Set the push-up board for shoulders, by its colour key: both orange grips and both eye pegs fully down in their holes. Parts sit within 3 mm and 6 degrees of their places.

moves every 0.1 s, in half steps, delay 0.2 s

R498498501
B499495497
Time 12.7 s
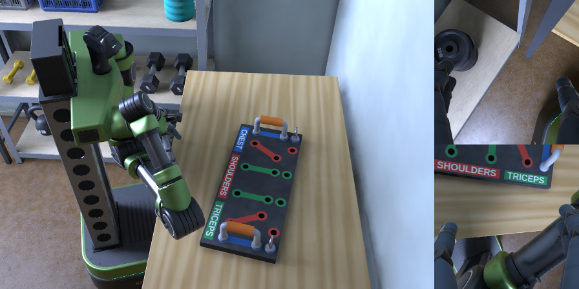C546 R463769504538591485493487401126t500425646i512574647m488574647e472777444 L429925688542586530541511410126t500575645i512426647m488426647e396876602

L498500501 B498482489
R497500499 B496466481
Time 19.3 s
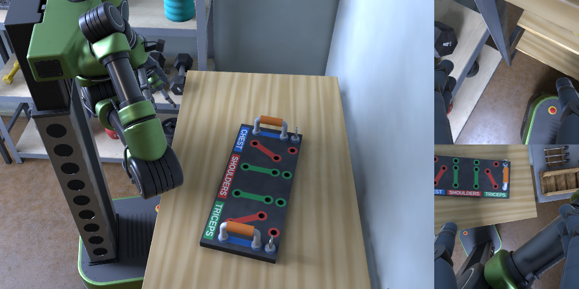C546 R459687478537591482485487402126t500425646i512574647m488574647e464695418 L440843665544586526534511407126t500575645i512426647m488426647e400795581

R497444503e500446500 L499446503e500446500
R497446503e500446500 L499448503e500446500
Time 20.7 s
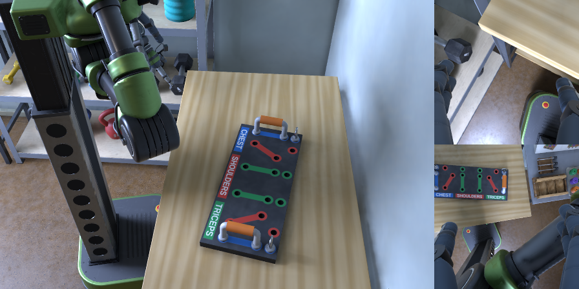C546 R459656478537591482485487402126t500425646i512574647m488574647e464664418 L440812665544586526534511407126t500575645i512426647m488426647e400764581

R497454503e500454500 L499456503e500446500
R497464503e502464499 L499464503e500452500
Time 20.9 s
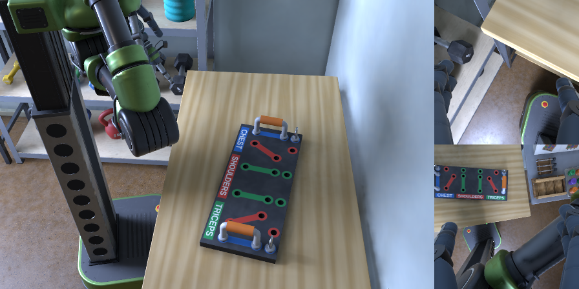C546 R459652478537591482485487402126t500425646i512574647m488574647e464660418 L440808665544586526534511407126t500575645i512426647m488426647e400760581

R497476503 L498478501e500466500
hold
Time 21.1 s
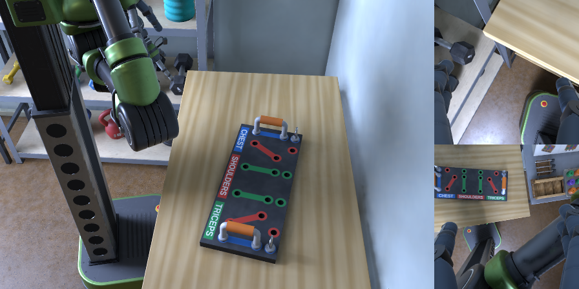C546 R459648478537591482485487402126t500425646i512574647m488574647e464656418 L440804665544586526534511407126t500575645i512426647m488426647e400756581

L498496501
hold
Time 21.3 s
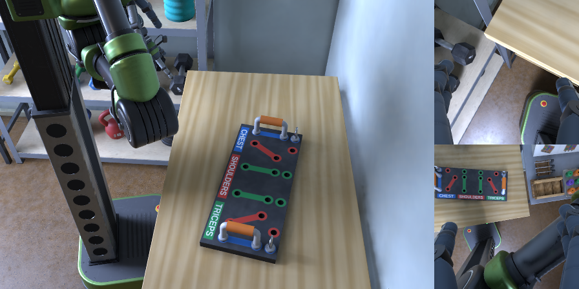C546 R459647478537591482485487402126t500425646i512574647m488574647e464655418 L440803665544586526534511407126t500575645i512426647m488426647e400754581

hold
R511506494508500498500t500507500i500493500m500493500 L517498501497502499500t500492500i500508500m500508500
R527520487515498495500t500512500i500488500m500488500 L539498498497506499500t500488500i500512500m500512500
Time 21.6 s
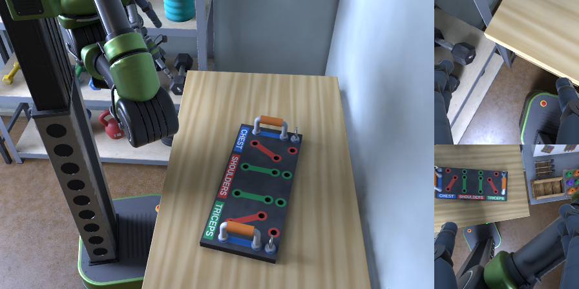C546 R459647478537591482485487402126t500425646i512574647m488574647e464655418 L440803665544586526534511407126t500575645i512426647m488426647e400753581

R550540473527498493500t500511500i500489500m500489500 L571498492494510500500t500489500i500511500m500511500
R567558466535498491500t500511499i500490499m500490499 L593496482493514498500t500489500i500511500m500511500
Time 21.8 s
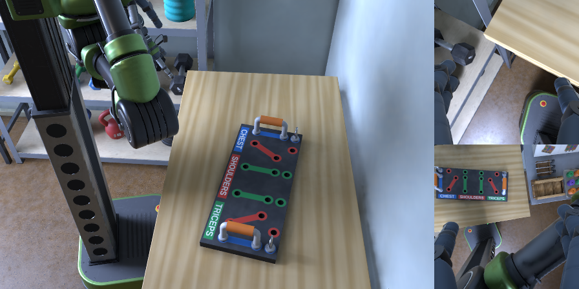C546 R461648477537592485485490402118t500432646i512567647m488567647e464659418 L442803665544586525533511406117t500568646i512434647m488434647e399754582

R578574462541500489500t500511500i500489500m500489500 L606494472491516499500t500489500i500511500m500511500
R583586465544502486500t500511500i500489500m500489500 L609492460492518501500t500489500i500511500m500511500
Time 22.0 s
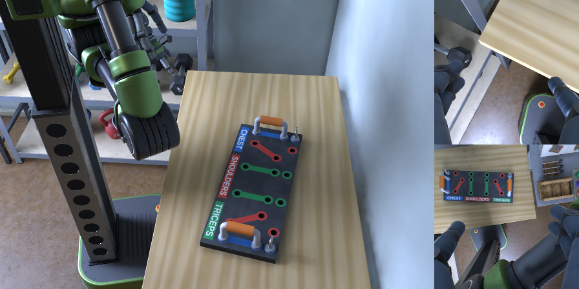C546 R466652475539592494486499401104t500438646i512560647m488560647e464672418 L449803664545586522530509405105t500562646i512440647m488440647e396754585

R582594469541504484500t500512500i500488500m500488500 L607490448492518501500t500489500i500511500m500511500
R580600474539508483500t500511500i500489500m500489500 L603486441494518502500t500489500i500511500m500511500
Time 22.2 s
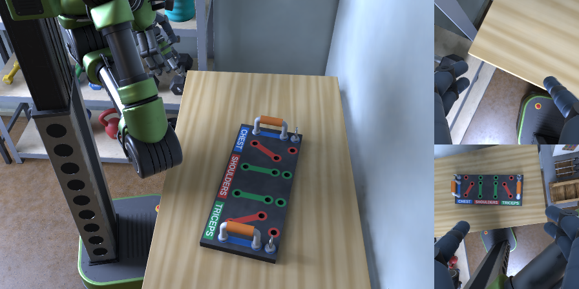C546 R473659472542591505486512402090t500446646i512553647m488553647e463689421 L458803661546587518525507403090t500554646i512447647m488447647e394755589

R575602480535510484500t500511500i500489500m500489500 L597484435495518504500t500489500i500511500m500511500
R573606485532512483500t500511500i500488500m500488500 L592480428497520505500t500489500i500511500m500511500
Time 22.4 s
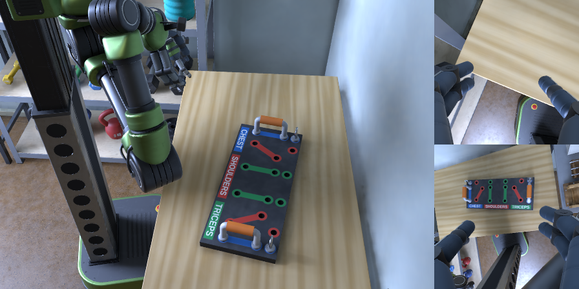C546 R480667470546588515485524404076t500453646i512546647m488546647e461706427 L467802656546588514520505402077t500548646i512453647m488453647e392756593

R572608489526512483500t500512500i500488500m500488500 L588478423499520504500t500489500i500512500m500512500
R569612492520514485500t500501500i500499500m500499500 L585476420501520504500i500507500m500507500
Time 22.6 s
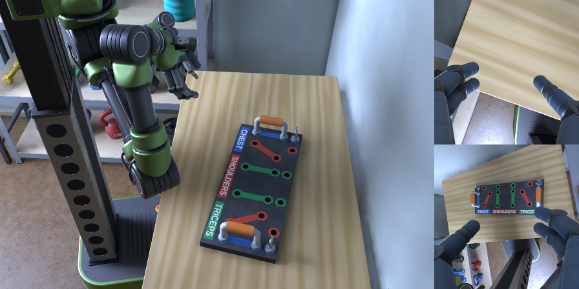C546 R487676468550584522483534407063t500459646i512540647m488540647e458720436 L475800650545589511515505401064t500541646i512460647m488460647e391756596

R566614495513516487500t500510498i500493499m500493499 L582474416501518504500t500491498i500507499m500507499
R561616499507516489500t500504500i500496500m500496500 L580470415501518504500t500496500i500503500m500503500
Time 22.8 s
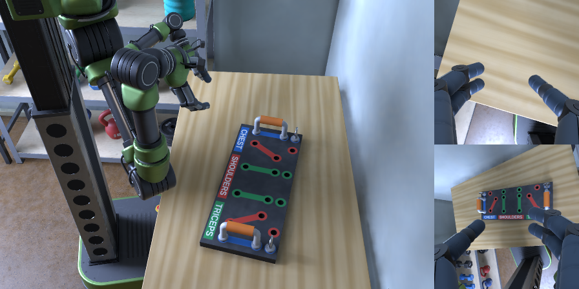C546 R493685467554580526482541411053t500464646i512534647m488534647e454733446 L482799644544589509510506401052t500535646i512466647m488466647e391757600

R555618501502516493500t500505500i500495500m500495500 L579468413503518503500t500491498i500507499m500507499
R549620503496516495500t500508499i500494499m500494499 L577468414503516503500t500481494i500516496m500516496
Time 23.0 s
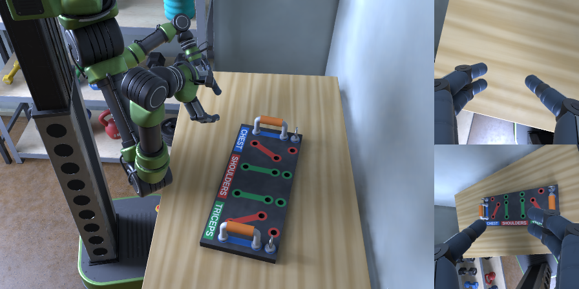C546 R499694467558577526479544413046t500469645i512532646m488532646e450741456 L489797637543590508505506400045t500531645i512469646m488469646e393757603

R543624503489516499500t500520494i500485496m500485496 L579468413503516503500t500496499i500504499m500504499
R539626504484514503500t500499500i500499500m500499500 L580468415503514503500t500507502i500496501m500496501
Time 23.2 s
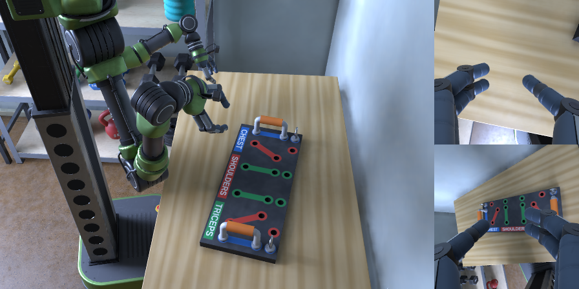C546 R503704467560577523476545414042t500471645i512530646m488530646e445748467 L495794630542590507500508400032t500523643i512475645m488475645e396758606

R533628504482510508500i500504501m500504501 L580470415503514503500
R528628503478508511500 L580472415503514503500
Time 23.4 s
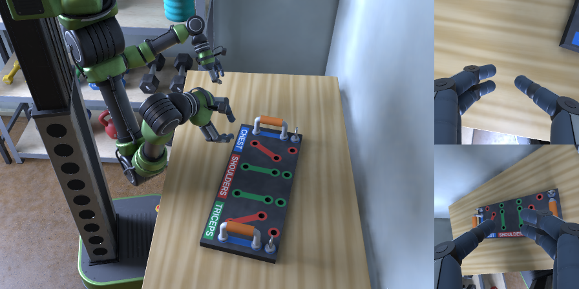C546 R507714467561577518472542413024t500481643i512522645m488522645e440752476 L502792623541591507496509400031t500524644i512476645m488476645e400758609

R524628503475504512500 L582476415503512503500
R521628500471502516500 L583478414503512503500
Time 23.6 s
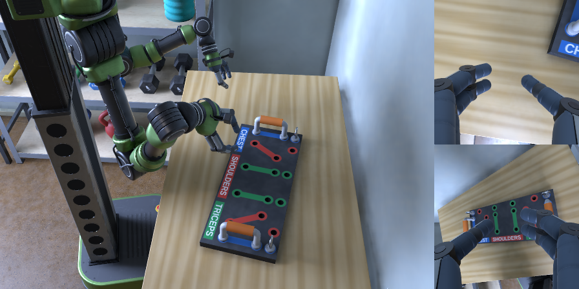C546 R510725467559580512469536412039t500471645i512528646m488528646e436755483 L509790616540591506492510401041t500529645i512472646m488472646e406758611

R518630498470500518500 L583482414503510503500
R518630496469498521500 L583486414503510503500
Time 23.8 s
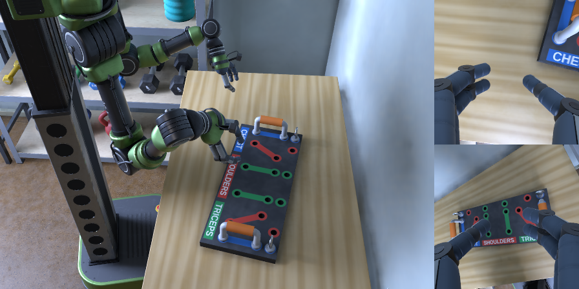C546 R512736467556583506467528410041t500470645i512529646m488529646e432757489 L516788609539592506489511401042t500530645i512471646m488471646e413757612

R518630496469498523500 L583492412506508504500
R517630494468496523500 L583498412508508504500
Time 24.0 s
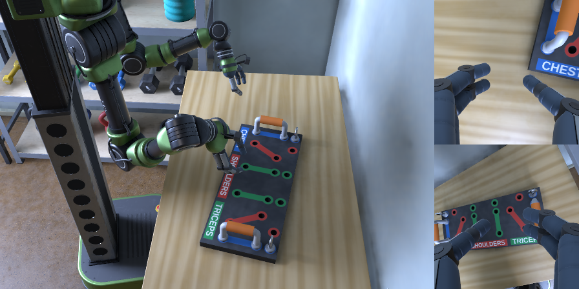C546 R513747466551586499466519408042t500470645i512529646m488529646e429757494 L523787602538592506486512402042t500530645i512471646m488471646e421756611

R517630494468496523500 L582502410509508503500
R516630493468494523500 L578508411509510503500
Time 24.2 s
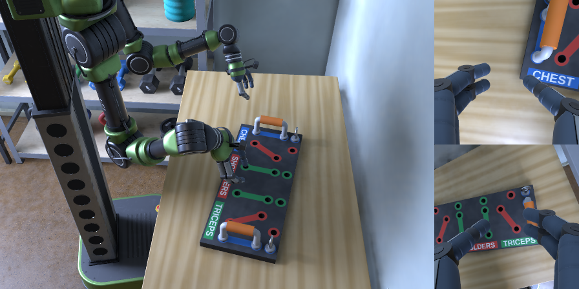C546 R515757466545589491466508406042t500470645i512529646m488529646e426758496 L530787595537593507484514402042t500530645i512471646m488471646e428755610

R516630491469492523500 L575512408511510503500
R514626491469492523500 L569514408513510502500
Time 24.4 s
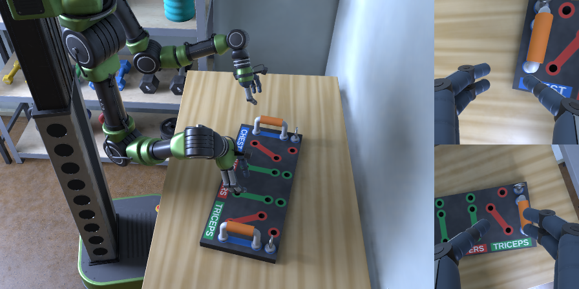C546 R517768465539590484467497406042t500470645i512529646m488529646e424758498 L536787588536593509481517403042t500530645i512471646m488471646e436752607

R510608492473492519500 L556514421513508500500
R505582496478492516500 L541510438509508501500
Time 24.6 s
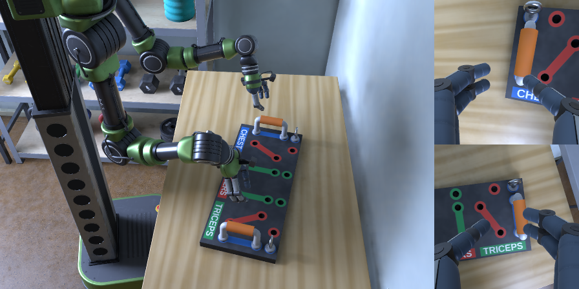C546 R518779464534591477470487405042t500470645i512529646m488529646e424758499 L543789580535593511478520404042t500530645i512471646m488471646e443749604

R499548498 L524506463
L509500482502502499500
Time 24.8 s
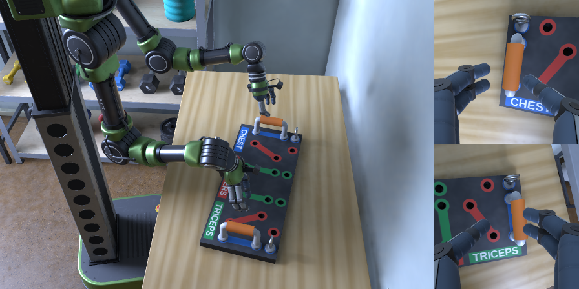C546 R519787463530591471473479406042t500470645i512529646m488529646e423758499 L547790574535593514476523406042t500530645i512471646m488471646e447746601

R497506503
hold
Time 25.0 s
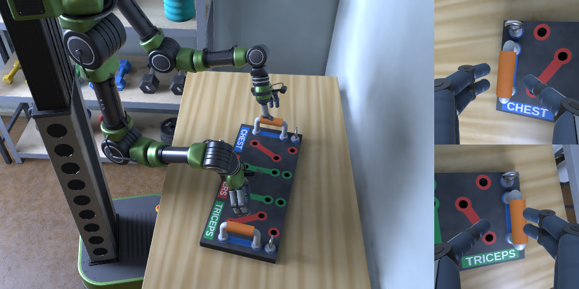C546 R519790463528591469475476406042t500470645i512529646m488529646e423758500 L548790572535593514475524406042t500530645i512471646m488471646e449745600

hold
hold
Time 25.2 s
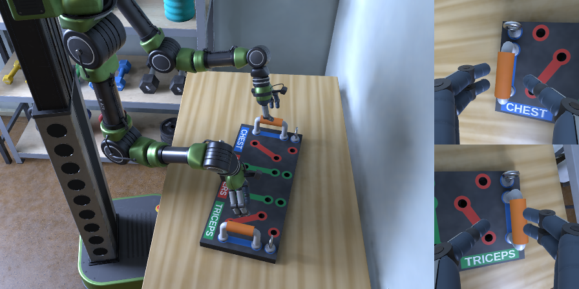C546 R519790463528591469475476406042t500470645i512529646m488529646e423758500 L548790572535592514475524406042t500530645i512471646m488471646e449745600

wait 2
R496494501 L497498503
hold
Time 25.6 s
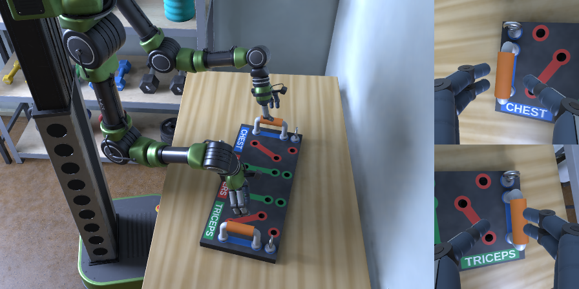C546 R519790463528591469475476406042t500470645i512529646m488529646e423758500 L548790572536592514475524406042t500530645i512471646m488471646e449745600

hold
hold
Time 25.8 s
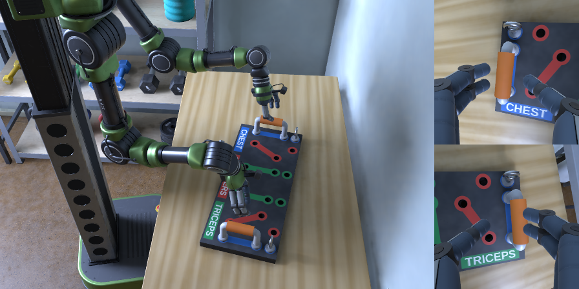C546 R519790463529591469475476406042t500470645i512529646m488529646e423758500 L548790572536592514475524406042t500530645i512471646m488471646e449745600

hold
R492498488 L498500513500502500500
R485500473 L497504524
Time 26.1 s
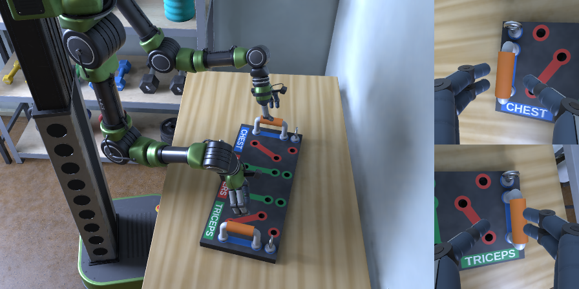C546 R519790463529591469475476406042t500470645i512529646m488529646e423758500 L548790572536592514475524406042t500530645i512471646m488471646e449745600

R476508459 L497518528
R474518454 L495532523
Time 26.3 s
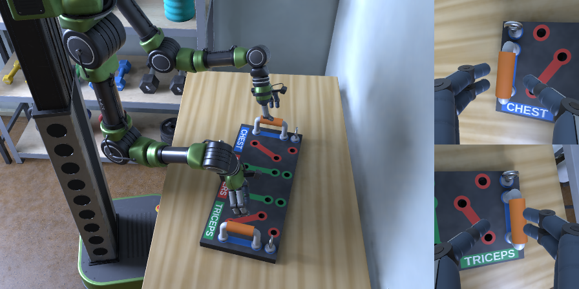C546 R518790461529591469475476406042t500470645i512529646m488529646e423758500 L548790574536592514475524406042t500530645i512471646m488471646e449746600

R477534463 L497544516
R486550475 L497550509
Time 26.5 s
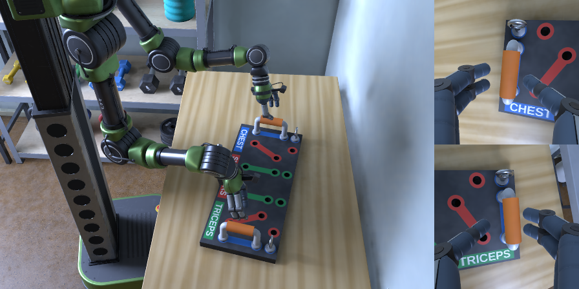C546 R516791458529591469475476406042t500470645i512529646m488529646e423758499 L548792576536592514474524406042t500530645i512471646m488471646e448746601

R492562488 L497552505
R494564496t500503500i500497500m500497500 L497552503t500497500i500503500m500503500
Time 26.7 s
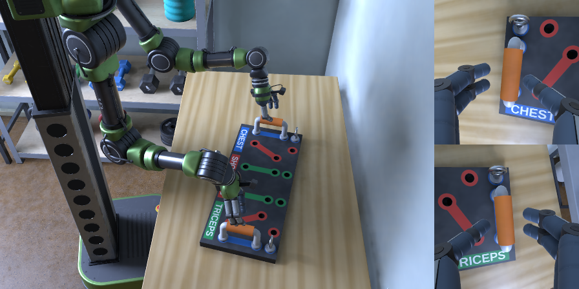C546 R515795455529591469475476406042t500470645i512529646m488529646e422758500 L548797576536592514474524406042t500530645i512471646m488471646e448746601

R496552499i500498500m500498500 L498542501499502498500i500502500m500502500
R496538501i500498500m500498500 L498530501i500503500m500503500
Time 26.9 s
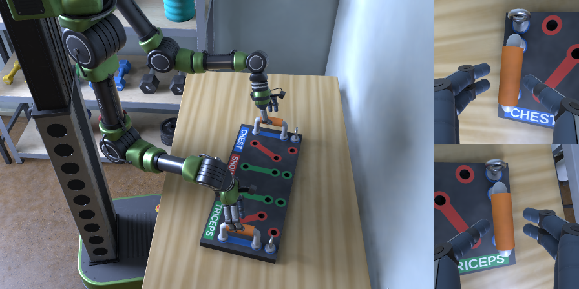C546 R514800454528591469475476406041t500471645i512529646m488529646e421758500 L548801577535592514474524406041t500530645i512471646m488471646e448746602

Rt500503500i500498500m500498500 Lt500497500i500503500m500503500
R498510501t500500501i500499500m500499500 Lt500499500i500499500m500499500
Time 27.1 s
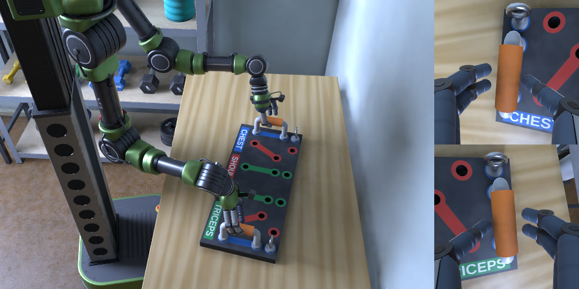C546 R514804454528591469475476406037t500473645i512527646m488527646e421758500 L548804577536592514474524407037t500527645i512473646m488473646e447746602

Rt500503500i500498500m500498500 Li500500501m500500501
Rt500504500i500497500m500497500 Lt500496500i500504500m500504500
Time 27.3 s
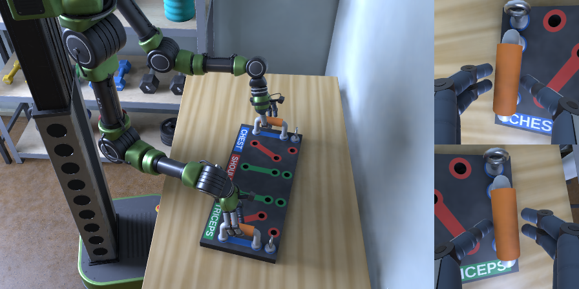C546 R514805454528591469475476406035t500474645i512526646m488526646e421758501 L548805576536592514474524407035t500526645i512474646m488474646e447746602

Rt500505500i500496501m500496501
Rt500505500i500496500m500496500 Lt500495500i500506500m500506500
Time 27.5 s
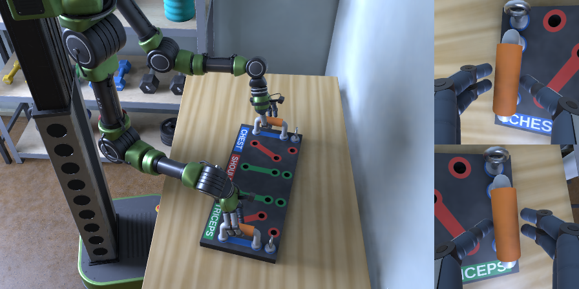C546 R514805454528591469475476406033t500475645i512525646m488525646e421758501 L548805576536592514474524407034t500526645i512474647m488474647e447746602

Rt500499500i500499500m500495500 Lt500501500i500505500m500505500
Rt500502499i500498499m500498499 Lt500498499i500502499m500502499
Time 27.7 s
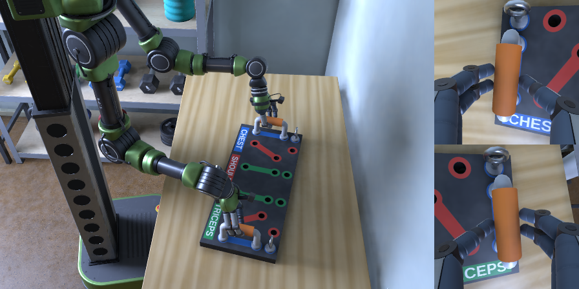C546 R514805454529591469475476406029t500477646i512523647m488523647e421758501 L548805576536592514474524407029t500523646i512477647m488477647e447746602

Rt500507498i500495499m500496499 Lt500493498i500504498m500504498
Rt500512496i500493498m500494498 L498500501t500488496i500506498m500506498
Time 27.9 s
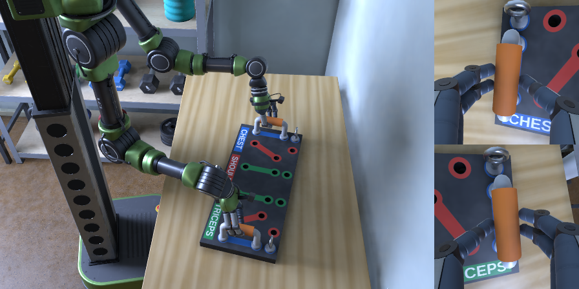C546 R514805454529591469475476406029t500476646i512523647m488522647e421758501 L548805577536592514474524407029t500525646i512478647m488478647e447746602

Rt500513496i500492498m500493498 Lt500488496i500507498m500507498
Rm500492498 Li500508498m500508498
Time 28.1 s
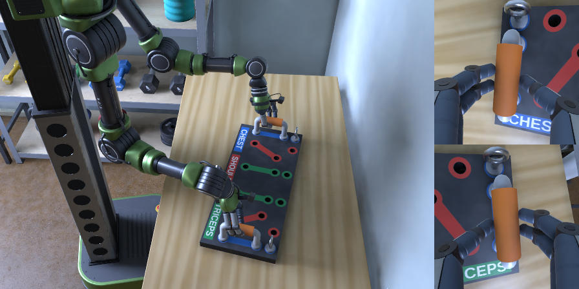C546 R514805454528591469475476406027t500478645i512523646m488522647e421758501 L548805576536592514474524407027t500523645i512478646m488478646e447746602

Rt500511497i500491498 Lt500490497
hold
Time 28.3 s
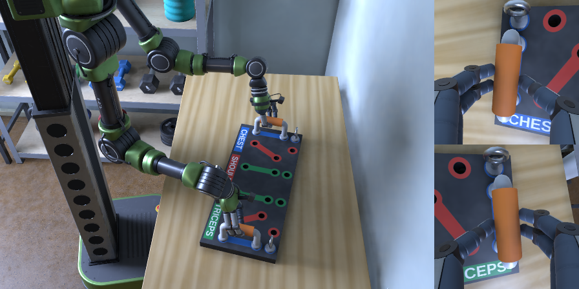C546 R514805454529591469475476406027t500479645i512523647m488522647e421758501 L548805576536592514474524407027t500522645i512478646m488478646e447746602

Rt500510497
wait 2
R497488503 L497490503
R497478503 L497480503
R499468503 L496468501
R497460503 L498460501
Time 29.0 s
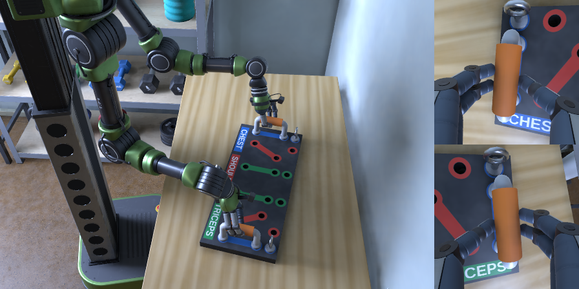C546 R514804454529591469475476406027t500479645i512523647m488522647e421758501 L548804577536592514474524407027t500522645i512478646m488478646e447747602

R498458507499498498500 L494460496500502500500
R500460513499494498500 L494462489500506500500
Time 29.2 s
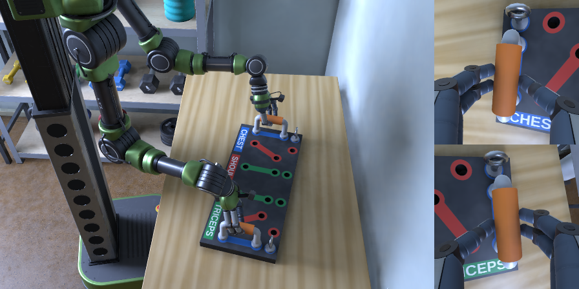C546 R514802454529591469475476406027t500479645i512523647m488522647e421758500 L548802577536592514474524407027t500522645i512478646m488478646e447747602

R504466526500484500500 L490466476500516500500
R509472539500472500500 L488470464500528500500
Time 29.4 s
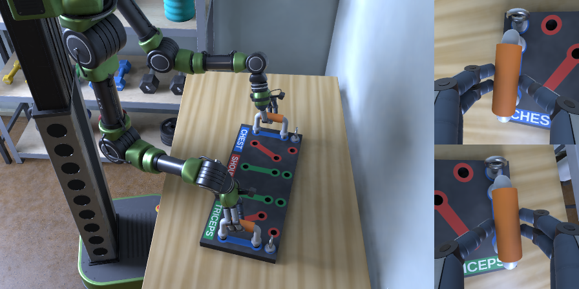C546 R514798455529591469475476406027t500479645i512523647m488522647e421758500 L548798576536592513473524407027t500522645i512478646m488478646e447747601

R513478553500464500500 L482478451500536500500
R513484561500460500500 L479484442500540500500
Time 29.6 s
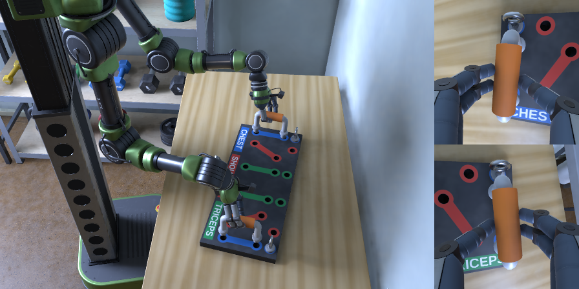C546 R515796457531591471481476405027t500479645i512523647m488522647e421758500 L547796573537592511467524409027t500522645i512478646m488478646e448746601

R515492565500458500500 L477492436500542500500
R515496567500458500500 L477496436500542500500
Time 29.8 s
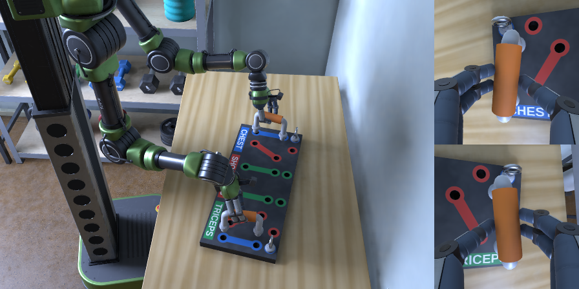C546 R517795462534591475492476403027t500479645i512523647m488522647e422758500 L546795569538592507457524413027t500522645i512478646m488478647e448746600

R514504563500458500500 L479504442500542500500
R512510555500460500500 L481510449498540501500
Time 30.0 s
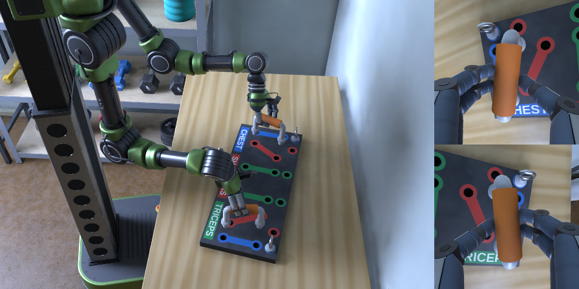C546 R518795467537591479503476403027t500479645i512523647m488522647e422758500 L544794563539592503447525419027t500522645i512478646m488478647e448746598

R507516540500468500500 L488514464498532501500
R504516526500478500500 L490516476498522501500
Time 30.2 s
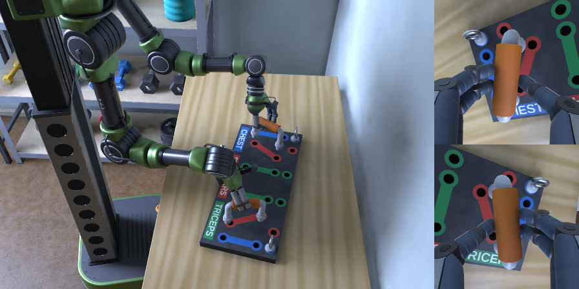C546 R519795472539591483515476404027t500479645i512523647m488522647e423758500 L543795558539592498438525425027t500522645i512478646m488478647e449745597

R501510515500488500500 L494512489500512500500
hold
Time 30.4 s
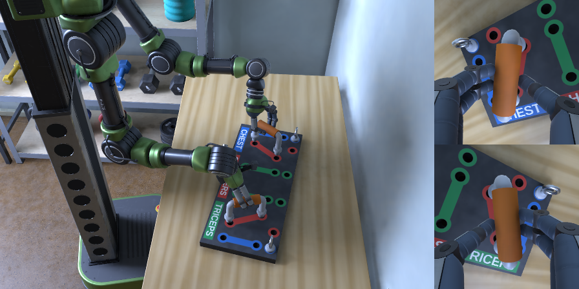C546 R520797475540591486522476406027t500479645i512523647m488522647e423758500 L542797556538592495432524430027t500522645i512478646m488478647e450744596

hold
hold
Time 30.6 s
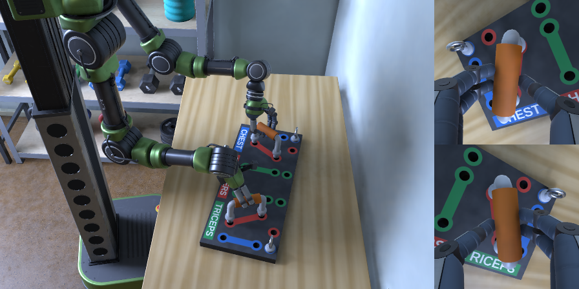C546 R520798476540591487524476406027t500479645i512523647m488522647e423758500 L542798555538592494431524432027t500522645i512478646m488478647e450744596

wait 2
R496502501499498496500 L496500501499500496500
R496508501498498492500 L494502502500500494500
R494512502 L494508502
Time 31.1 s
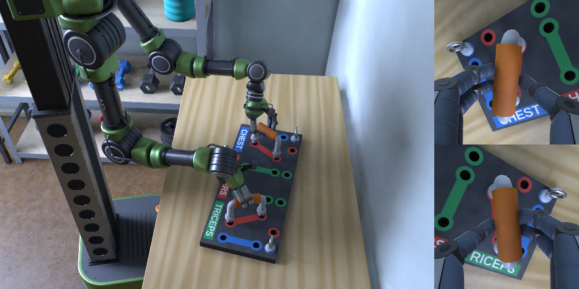C546 R520798476540591487524476406027t500479645i512523647m488522647e423758500 L542798555538592494431524432027t500522645i512478646m488478647e450744596

R495514504 L494510502
R497516503 L497516503
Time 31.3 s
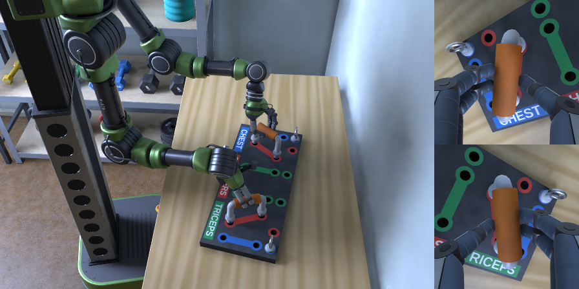C546 R520799476542590487524475406027t500479645i512523647m488522647e422758500 L542798555540592494431525432027t500522645i512478646m488478647e449745596

R499522503 L499522503
R498528501 L499528503
